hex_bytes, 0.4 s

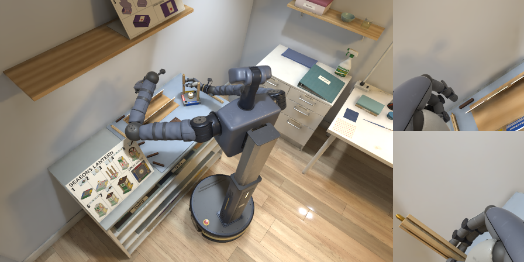R -37 1282 1423, -97 3 -22, -22 -1 97, 11, tips 15 32 125, 23 58 125, 6 58 126, -10 43 56, -22 42 51. L -274 1096 1111, 0 100 0, 79 0 -62, 54, tips 15 1 124, 15 -94 125, 6 -43 75, -10 -40 66, -21 -39 60. Base. Camera 1415, 3 79 61, 100 -4 0

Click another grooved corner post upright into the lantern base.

7D78007F9800800800FFF80A8317EA8008008008037E97F5800800800800800800800800800800800800700800800800800800800800800800800800800800800800800800800
